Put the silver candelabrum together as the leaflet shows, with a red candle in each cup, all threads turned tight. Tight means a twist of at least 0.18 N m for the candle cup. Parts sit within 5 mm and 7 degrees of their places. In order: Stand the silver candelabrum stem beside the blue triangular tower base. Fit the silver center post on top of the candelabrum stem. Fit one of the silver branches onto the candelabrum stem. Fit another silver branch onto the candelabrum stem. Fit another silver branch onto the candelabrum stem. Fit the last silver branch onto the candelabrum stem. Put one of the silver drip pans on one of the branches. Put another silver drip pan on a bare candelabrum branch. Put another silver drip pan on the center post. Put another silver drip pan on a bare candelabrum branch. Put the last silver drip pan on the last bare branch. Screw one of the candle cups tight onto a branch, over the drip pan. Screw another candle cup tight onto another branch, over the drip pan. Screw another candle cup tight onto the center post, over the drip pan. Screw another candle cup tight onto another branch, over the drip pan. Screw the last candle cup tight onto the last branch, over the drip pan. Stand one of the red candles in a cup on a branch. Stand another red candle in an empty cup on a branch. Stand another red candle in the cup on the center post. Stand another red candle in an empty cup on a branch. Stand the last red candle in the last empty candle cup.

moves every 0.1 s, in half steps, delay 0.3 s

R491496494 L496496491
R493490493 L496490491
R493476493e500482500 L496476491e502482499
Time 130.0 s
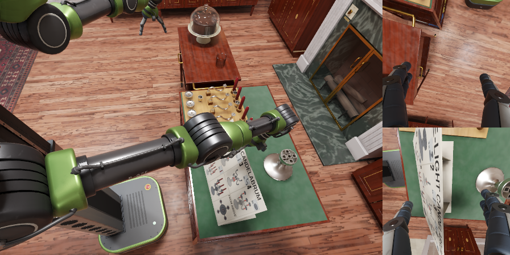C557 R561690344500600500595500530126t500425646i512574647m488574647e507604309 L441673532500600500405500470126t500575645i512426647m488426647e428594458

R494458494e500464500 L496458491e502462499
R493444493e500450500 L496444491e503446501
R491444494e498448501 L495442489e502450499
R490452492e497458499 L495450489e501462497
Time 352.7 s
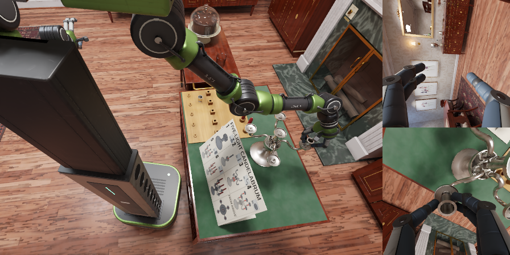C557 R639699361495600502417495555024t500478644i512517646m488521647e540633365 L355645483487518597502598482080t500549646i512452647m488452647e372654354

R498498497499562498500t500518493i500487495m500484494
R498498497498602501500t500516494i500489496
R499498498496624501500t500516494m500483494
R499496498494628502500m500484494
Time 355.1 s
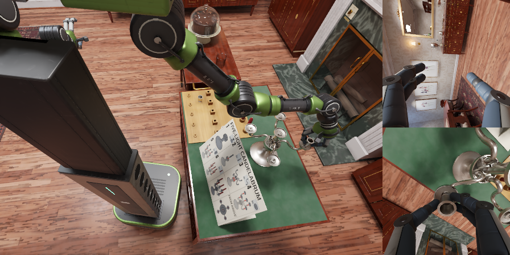C557 R639699361496600502435496576020t500480644i512515646m488519646e546628368 L355645483487518598502598482080t500549646i512452647m488452647e372654354

R498496494497500499500t500498500i500501500m500501500
R499496496502444499500
R499496498503404498500
R496496498503380498500
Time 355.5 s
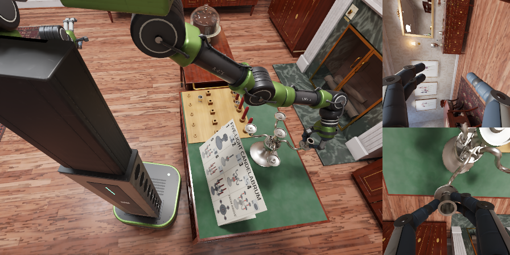C557 R639699361497600501477498597022t500480644i512517646m488520646e554618370 L355646483487518597502598482080t500549646i512452647m488452647e372654353

R496496498503370498500
R496498498503366498500i500497499
R499496498502384496500t500499501i500499500m500499500
R501498497501430494500t500510497i500492497m500491497
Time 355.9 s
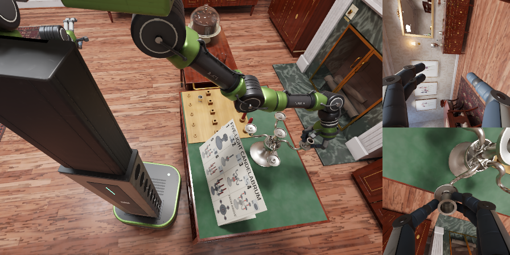C557 R639699361496600502431496573025t500478644i512518646m488521646e542631366 L355645483487518597502598482080t500549646i512452647m488452647e372654354

R501498497499488496500t500520492i500485494m500483494
R499498498499552498500t500523490i500482493m500481493
R498498497498596501500t500520492i500485494m500482494
R498496497496622501500t500519493i500486495m500483494
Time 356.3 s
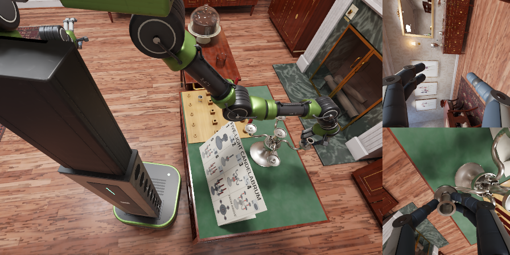C557 R639699361496600501403496524021t500480644i512515645m488519646e538635364 L355645482487518598502598482080t500549646i512452647m488452647e372654354

R498496497496628501500t500517493i500487495m500484494
R499496496493622500500t500516494i500488496m500485495
R499496496493612500500t500513495i500489496m500487495
R499496496494580499500t500506498i500495498m500494498
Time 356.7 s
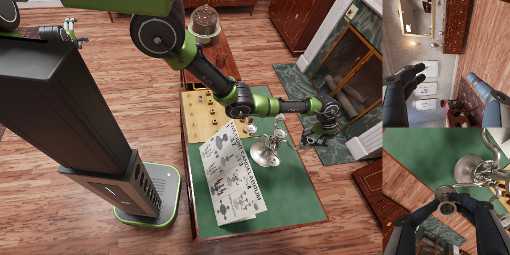C557 R639699361496600502427496568019t500481643i512514645m488519646e544630367 L355645483487518598502598482080t500549646i512452647m488452647e372654354

R498494494497538499500t500499500i500500499m500499500
R499494496499482498500i500501500m500501500
R501496497502432499500t500499500i500499500
R499496498502396499500
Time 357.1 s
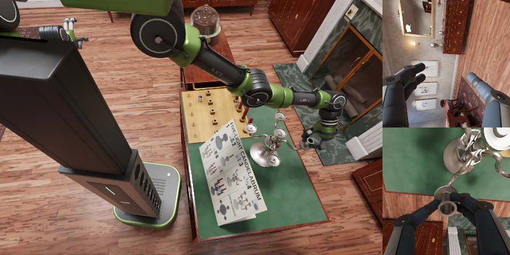C557 R639699361497600502475498597021t500481643i512516646m488520646e554618369 L355646483487518598502598482080t500549646i512452647m488452647e372654353

R498496497503376498500
R498496497503368498500i500497499m500499500
R498498497504366495500t500498501i500500501m500500501
R501496497501396494500t500502500i500497499m500497499
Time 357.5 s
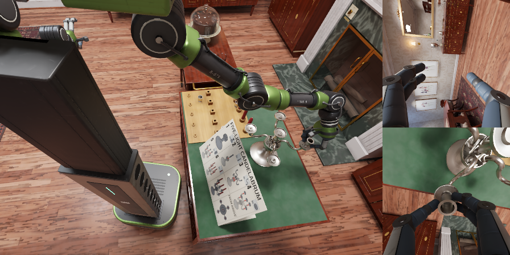C557 R639699361496600502441496581024t500479644i512518646m488521646e544629367 L355645483487518597502598482080t500549646i512452647m488452647e372654354

R501498497501446494500t500513496i500490496m500489496
R499498498499510498500t500522491i500482493m500482493
R498498497498568501500t500521491i500483493m500482493
R496496498498606501500t500519492i500484494m500482494
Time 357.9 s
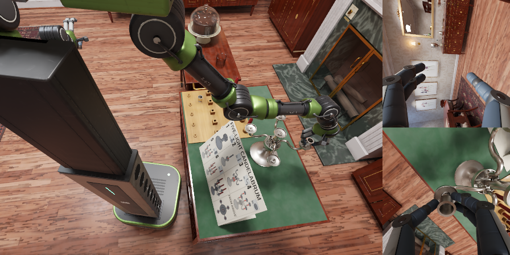C557 R639699361496600501404496526023t500478644i512516646m488520646e538635363 L355645483487518598502598482080t500549646i512452647m488452647e372654354

R498496497496626501500t500517494i500486495m500484495
R498496497494626499500t500516494i500487495m500485495
R499496496493620500500t500514495i500488496m500486495
R499496496493606500500t500512496i500489496m500487496
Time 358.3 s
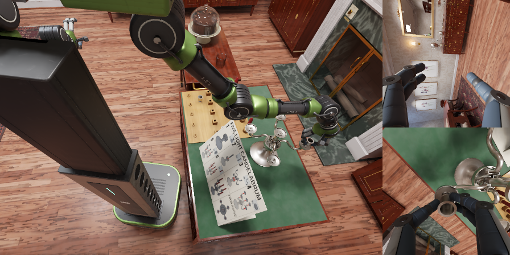C557 R639699361496600502419495558019t500481643i512514645m488519646e542631366 L355645483487518598502598482080t500549646i512452647m488452647e372654354

R499494496496574501500t500511497i500490497m500488496
R498494494496542501500t500510497m500489496
Rt500509497i500491496
Rt500508498i500492497m500490497
